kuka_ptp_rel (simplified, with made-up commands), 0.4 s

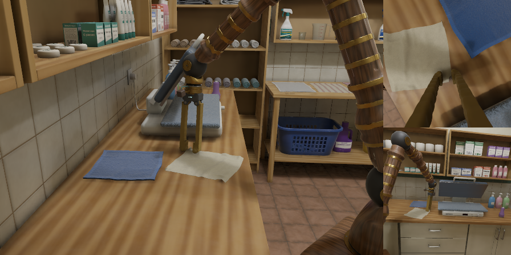R joints -17 19 115 9 48 -104, 676 242 923, -5 11 -99, 91 42 0, 30. Camera -241 1030 1415, 72 -62 -32, -65 -76 0

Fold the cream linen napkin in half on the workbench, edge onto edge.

PTP_REL {A1 -0.01, A2 -0.08, A3 0.22, A4 -0.01, A5 -0.42, A6 0.01}
GRIP(0.0)
